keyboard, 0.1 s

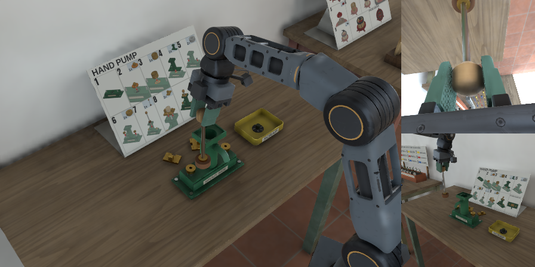R 6 673 774, -24 95 -19, 65 1 -76, 33. Camera 1009, 0 69 73, 100 0 0

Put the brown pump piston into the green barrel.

> d3 r9 w16 x33
